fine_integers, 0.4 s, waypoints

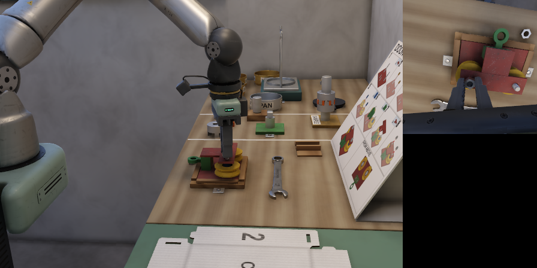R 198 -429 75, 0 0 -100, 97 24 0, 16. Camera -811 -531 459, 94 14 -32, 14 -99 -4
19849,-42871,7506,19391,24682,10,1608

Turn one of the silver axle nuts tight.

19849,-42867,7467,18592,25293,14,3108
